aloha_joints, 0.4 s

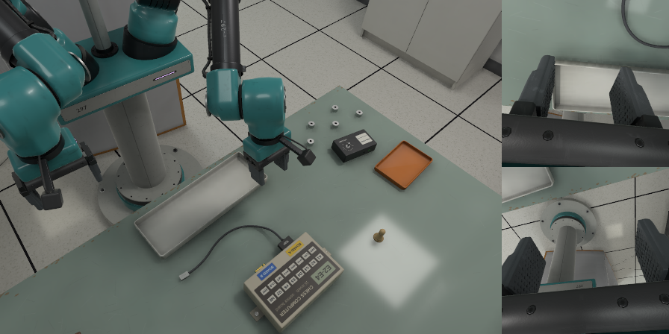R joints -7 29 97 -24 59 20, 627 -279 256, 0 0 -100, 0 -100 0, 94. L joints -16 51 84 -33 46 41, 747 98 145, 17 1 -98, 5 -100 0, 58. Camera 1106 -239 798, -47 37 -80, 59 81 3
[-0.286, 0.889, 1.469, -0.568, 0.794, 0.710, 0.62, -0.122, 0.507, 1.694, -0.411, 1.023, 0.352, 1.00]

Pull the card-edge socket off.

[-0.286, 1.077, 1.230, -0.605, 0.788, 0.732, 0.62, -0.121, 0.508, 1.694, -0.410, 1.024, 0.351, 1.00]
